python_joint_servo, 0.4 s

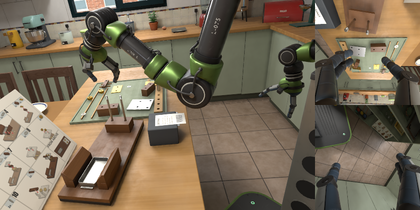R joints 3 -53 126 0 -88 0, 148 -222 857, 42 -2 -91, 91 -4 42, 126, tips 0 -75 146, 12 74 147, -12 74 147. L joints 27 10 120 5 -86 -155, 528 394 1102, 24 -26 -94, 73 68 0, 66, tips 0 42 146, 12 -41 147, -12 -41 147. Torso joints 738. Base. Camera -234 709 1386, 72 -51 -47, -63 -77 -11
right.servo_j([0.053, -0.921, 2.200, -0.001, -1.543, -0.004])
right.gripper.move(0.126)
right.move_thumb(0.000, -0.075, 0.146)
right.move_index(0.012, 0.074, 0.147)
right.move_middle(-0.012, 0.074, 0.147)
left.servo_j([0.475, 0.178, 2.100, 0.082, -1.507, -2.708])
left.gripper.move(0.066)
left.move_thumb(0.000, 0.042, 0.146)
left.move_index(0.012, -0.041, 0.147)
left.move_middle(-0.012, -0.041, 0.147)
torso.move(0.738)
base.move(0.000, 0.000, 0.000)

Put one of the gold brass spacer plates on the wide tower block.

right.servo_j([0.046, -0.919, 2.200, 0.001, -1.545, 0.003])
left.servo_j([0.476, 0.180, 2.096, 0.082, -1.507, -2.709])
base.move(0.071, -0.060, -0.002)
